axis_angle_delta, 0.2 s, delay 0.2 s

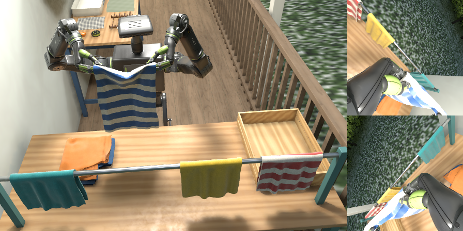R 520 -111 1445, 34 90 -29, 67 -45 -59, 0, tips 15 40 126, 21 53 126, 5 50 127, -13 47 122, -27 49 109. L 520 93 1443, 35 -89 -29, -66 -45 60, 0, tips 14 -40 125, 21 -52 126, 3 -49 127, -13 -47 122, -28 -49 109. Base. Camera 1599 155 2119, -75 2 -66, 5 100 -3

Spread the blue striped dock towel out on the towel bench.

right position: -0.7 0.0 1.8; rotation: 0.13 -0.99 0.00 1.1; gripper: 0.0; thumb: 0.6 4.3 -2.3; index: -0.3 -2.3 -1.1; middle: 0.0 -1.4 -0.8; ring: 0.0 0.0 0.0; little: -0.1 0.0 0.0
left position: -0.7 -0.1 1.6; rotation: 0.13 -0.99 0.00 1.1; thumb: 0.6 -4.0 -2.3; index: -0.2 2.3 -1.2; middle: 0.1 1.4 -0.8; ring: 0.0 0.0 0.0; little: 0.0 0.0 0.0
base: 0.0 0.0 0.0
